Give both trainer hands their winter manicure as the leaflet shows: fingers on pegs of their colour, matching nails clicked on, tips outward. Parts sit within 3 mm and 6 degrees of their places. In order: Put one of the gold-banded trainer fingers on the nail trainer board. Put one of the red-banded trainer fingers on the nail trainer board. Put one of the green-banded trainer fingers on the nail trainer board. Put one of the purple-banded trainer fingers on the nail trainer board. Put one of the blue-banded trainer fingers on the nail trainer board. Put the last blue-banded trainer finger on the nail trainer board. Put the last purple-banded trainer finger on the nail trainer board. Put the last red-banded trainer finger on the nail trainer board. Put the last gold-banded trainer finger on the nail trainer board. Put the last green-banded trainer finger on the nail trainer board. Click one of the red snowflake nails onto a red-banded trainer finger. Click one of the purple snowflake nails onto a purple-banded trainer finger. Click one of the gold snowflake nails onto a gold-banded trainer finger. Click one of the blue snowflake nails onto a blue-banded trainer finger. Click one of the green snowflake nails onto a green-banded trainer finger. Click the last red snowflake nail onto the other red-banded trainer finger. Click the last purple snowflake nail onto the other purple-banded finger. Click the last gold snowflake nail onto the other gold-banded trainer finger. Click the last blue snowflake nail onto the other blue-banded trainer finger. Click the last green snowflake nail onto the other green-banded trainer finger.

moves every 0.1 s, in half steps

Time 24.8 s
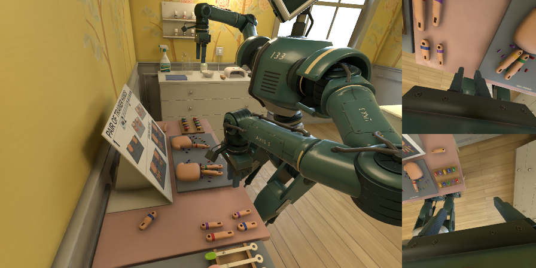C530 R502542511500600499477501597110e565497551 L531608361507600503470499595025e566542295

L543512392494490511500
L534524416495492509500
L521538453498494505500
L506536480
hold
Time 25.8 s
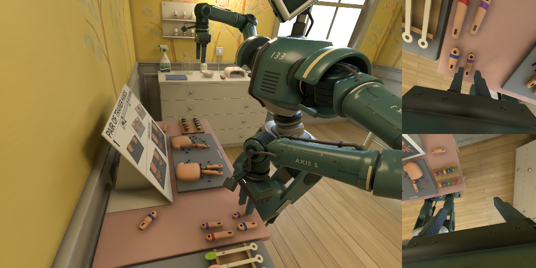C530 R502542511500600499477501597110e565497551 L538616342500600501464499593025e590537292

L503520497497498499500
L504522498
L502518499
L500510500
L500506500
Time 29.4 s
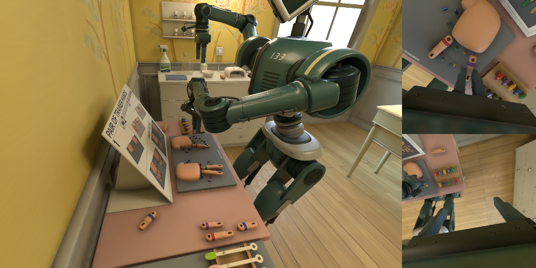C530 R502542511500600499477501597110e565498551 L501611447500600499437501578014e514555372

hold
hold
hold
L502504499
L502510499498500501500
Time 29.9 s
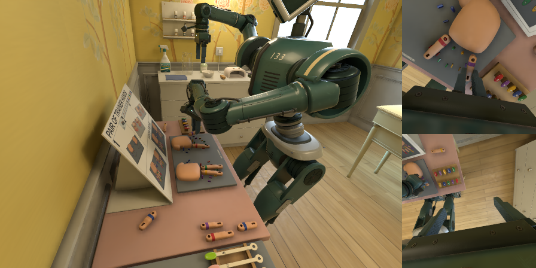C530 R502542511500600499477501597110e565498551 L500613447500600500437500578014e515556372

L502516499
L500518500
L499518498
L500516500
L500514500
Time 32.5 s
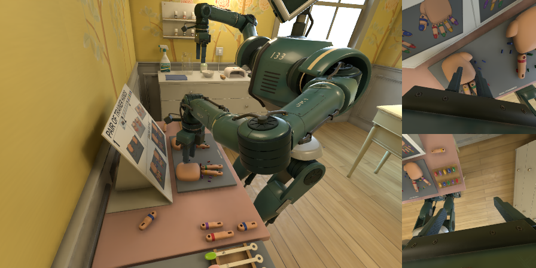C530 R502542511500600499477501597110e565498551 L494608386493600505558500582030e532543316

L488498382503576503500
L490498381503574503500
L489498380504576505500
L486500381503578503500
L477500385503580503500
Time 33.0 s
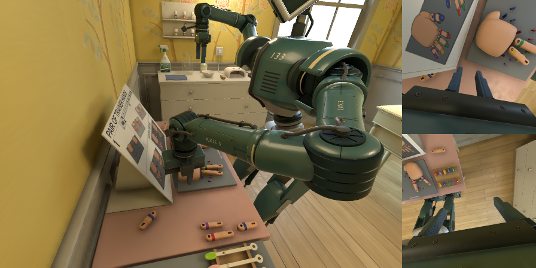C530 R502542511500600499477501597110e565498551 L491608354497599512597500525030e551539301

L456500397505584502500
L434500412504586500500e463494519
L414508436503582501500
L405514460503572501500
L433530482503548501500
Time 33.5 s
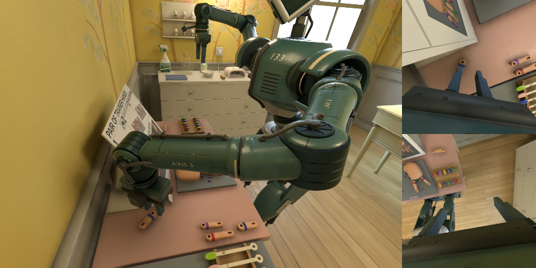C530 R502542511500600499477501597110e565498551 L473610333508598516589500454030e540540308

L466540493498524501500
L490530498
L496512502498502501500
L499502503
hold
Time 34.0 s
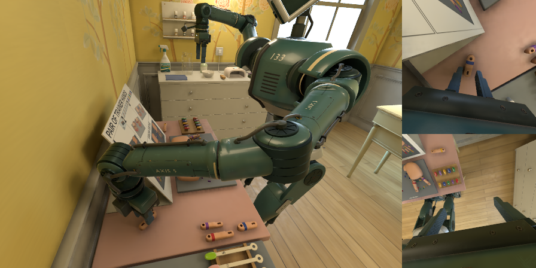C530 R502542511500600499477501597110e565498551 L468615332510598514583499445030e535543313

L500500500
L499510498501498502500
L497520497501496502500
L497524497
L498522501
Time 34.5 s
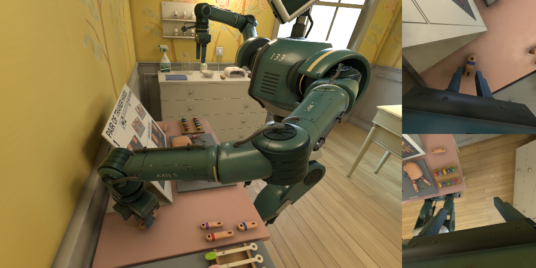C530 R502542511500600499477501597110e565498551 L468618332509598515584500446030e535545313

L500516500
L500508500
hold
L500502500
L500500500500500500470
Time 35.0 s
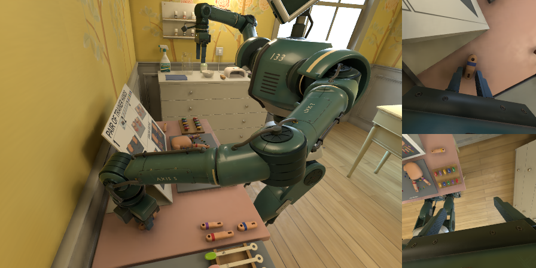C530 R502542511500600499477501597110e565498551 L468621332509598515584500446030e535546314

L500500500
hold
hold
hold
hold
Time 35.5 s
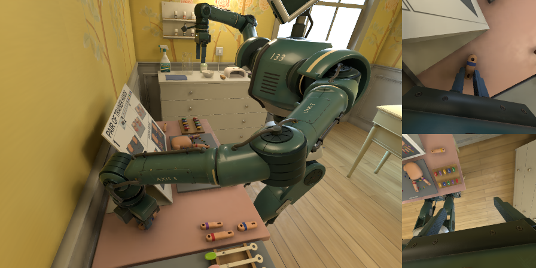C530 R502542511500600499477501597110e565498551 L468621332509598515584500446019e535546314

hold
hold
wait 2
L500478500
L505456502500498500500
L525440506500488500500e532466468
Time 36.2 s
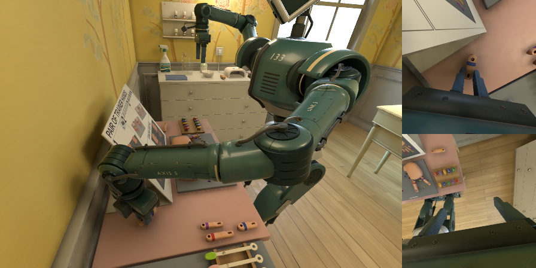C530 R502542511500600499477501597110e565498551 L469615332509599515585501448019e536544313

L550440514499474498500e549460454
L577460529499454498500
L593488550501440497500
L579498576504432498500
L556502600504432498500
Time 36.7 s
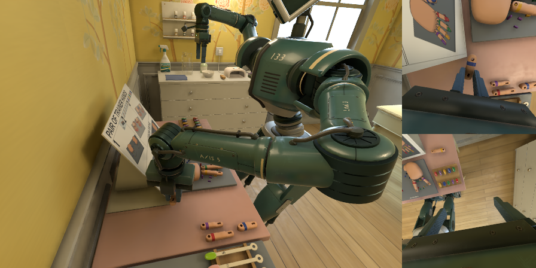C530 R502542511500600499477501597110e565498551 L488608345500599517600501494019e552538300

L532502615501434497500
L516502618501438497500
L510502619501440497500e447506533
L507500618500440500500
L507500618500440500500
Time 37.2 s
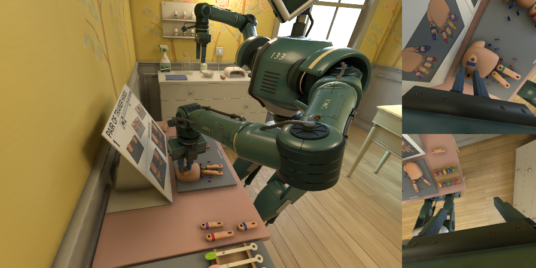C530 R502542511500600499477501597110e565498551 L492608374492599515590501544019e542540307

L509502617500440500500
L506500616500440500500
L506500616500440500500
L507502613500440500500e433516594
L508504604500444500500
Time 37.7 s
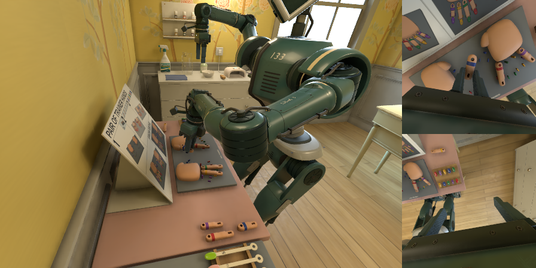C530 R502542511500600499477501597110e565498551 L494608408484598508549501587019e524546328

L505514574500462500500
L503524540502478499500
L500518515
hold
L500502500
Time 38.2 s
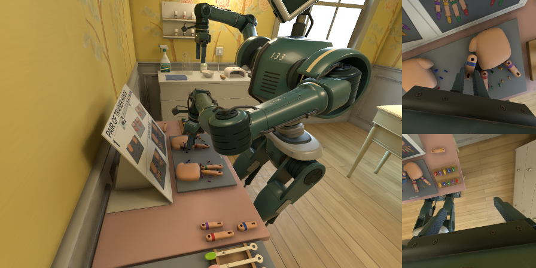C530 R502542511500600499477501597110e565498551 L495611416484598506536500593019e519550339

hold
hold
hold
L500504500
L498510501501500502500
L498516501
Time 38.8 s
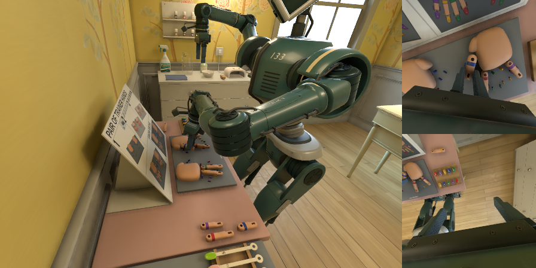C530 R502542511500600499477501597110e565498551 L495613416483598506536500593019e519550339

L500518500
L500518500
L499518498
L499514498
L498510501
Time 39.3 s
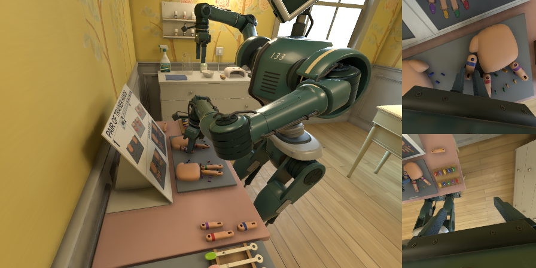C530 R502542511500600499477501597110e565498551 L495617416483598507536500593019e520553339

hold
hold
hold
L497506499500498500510
L497506499500498500505
L500504500
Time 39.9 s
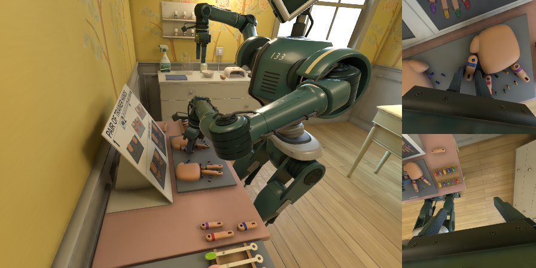C530 R502542511500600499477501597110e565498551 L494618416483598506535500594026e520553339

hold
L502488499
L502466499
L512452477499496498500
L533456441498488496500
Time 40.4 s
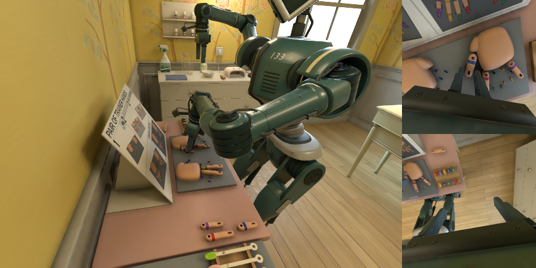C530 R502542511500600499477501597110e565498551 L496612414483598506534500594024e520550337

L549472410499482494506e542478417
L560488396499478494500e558482406
L564498390499476492500
L563500388499474492500
L563502388499474492500
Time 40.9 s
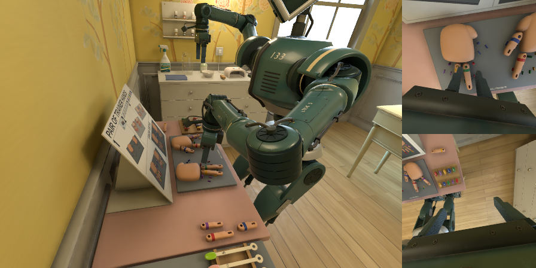C530 R502542511500600499477501597110e565498551 L510608387488599502514500599030e537546313

L565502387499476492500
L565502387499476492500
L564500390500476491500e631470436
L564500390500476491500e639460448
L564500390501476493500
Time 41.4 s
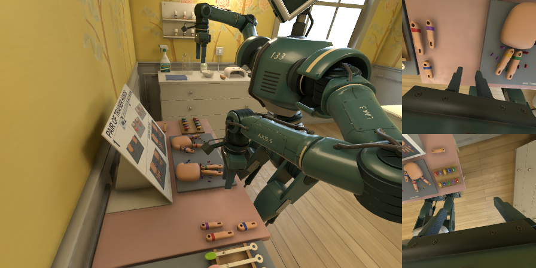C530 R502542511500600499477501597110e565498551 L525608360494600500494500600030e570539294

L561506393501476493500
L558514397501476493500
L544524418499480494500
L525538454
L509536481499496498500
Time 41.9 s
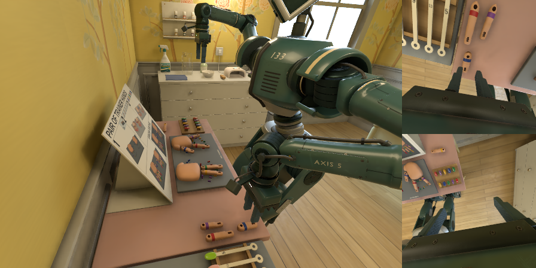C530 R502542511500600499477501597110e565498551 L540612334500600500475500597030e598533292

L502518495
hold
hold
hold
L501510497
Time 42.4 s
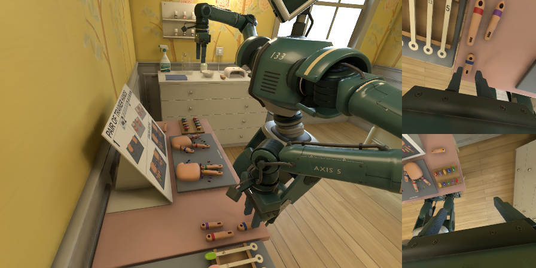C530 R502542511500600499477501597110e565498551 L540616333500600500474500597030e598533292

L503518497500502500500
L503522497
L501520497
L500516500
L500508500
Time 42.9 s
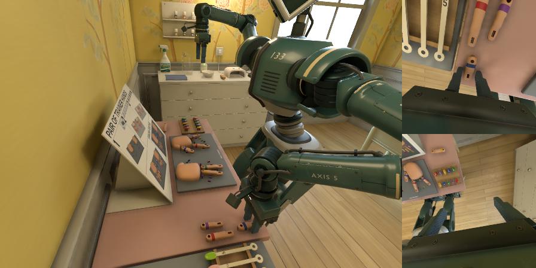C530 R502542511500600499477501597110e565498551 L541621332500600500475500597030e597534292

hold
hold
L500500500500500500470
hold
hold
hold
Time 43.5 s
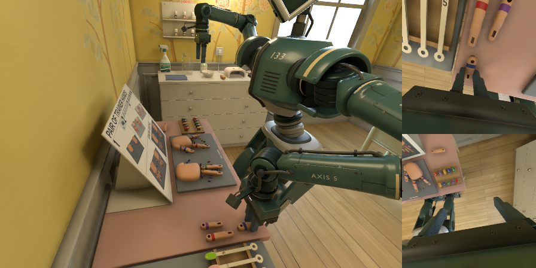C530 R502542511500600499477501597110e565498551 L541621332500600500475500597019e597535292

hold
hold
L500476500
L496452506
L481440531500494500500
L463446559500486500500
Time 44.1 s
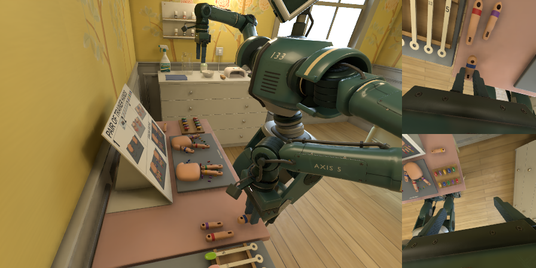C530 R502542511500600499477501597110e565498551 L539612335500600500473500596019e597534292

L446466584500482500500
L435488600500478500500e357530510
L432500606499476498500e342530525
L430500607500476500500
L430500607500476500500
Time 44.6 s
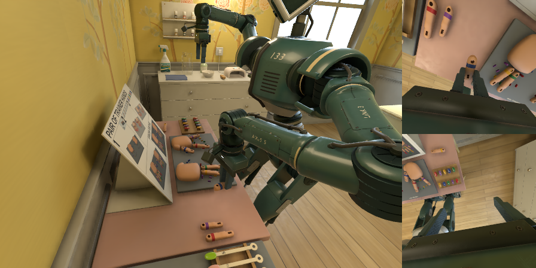C530 R502542511500600499477501597110e565498551 L524608358500600500456501590019e561541297

L432500606500476500500
L431500608501478502500
L431500608501478502500e396518589
L432500606501476502500e410514591
L436502597501478502500e425510591
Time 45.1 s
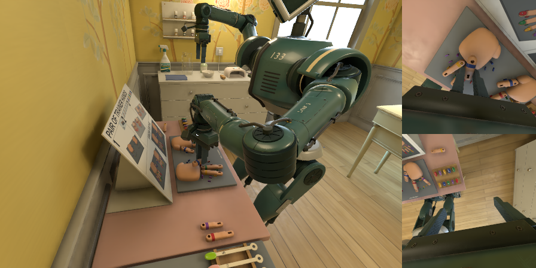C530 R502542511500600499477501597110e565498551 L504608390500600500436501577019e531548319

L455516571501484502500
L473526541501492502500
L489520514
L496508502
hold
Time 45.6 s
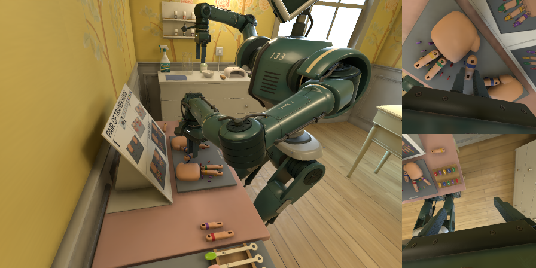C530 R502542511500600499477501597110e565498551 L498612401500600500430500571019e524551330

hold
L501504497
L502510495500498500500
L501516497
L500518500
